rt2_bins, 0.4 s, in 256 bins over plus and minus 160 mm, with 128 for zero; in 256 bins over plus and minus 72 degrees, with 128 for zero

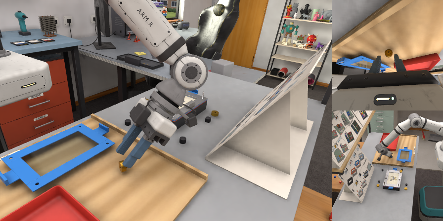R 621 56 45, -32 -54 -78, 86 -52 1, 38. Base. Camera 881 -238 369, -44 77 -47, 85 52 6

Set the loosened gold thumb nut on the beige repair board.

0 127 125 130 151 114 127 168 128 128 128
